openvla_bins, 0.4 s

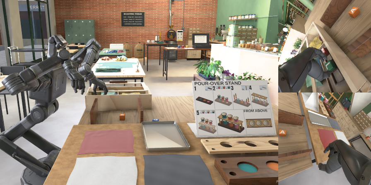R -350 -5 1408, 0 96 27, 76 17 -62, 26, tips 16 18 124, 15 75 125, 6 44 74, -10 40 66, -22 39 60. L -291 18 1806, -6 87 50, -100 -3 -6, 41, tips 15 -19 125, 24 -75 125, 6 -75 125, -10 -40 66, -21 -39 59. Base. Camera 1391, 0 -97 -26

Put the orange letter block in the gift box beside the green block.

128 128 128 128 128 128 70 128 128 128 128 128 128 128 128 128 128 128 128 128 128 128 144 96 97 114 132 119 109 128 128 128 128 128 128 128 128 128 128 128 128 128 128 128 128 128 128
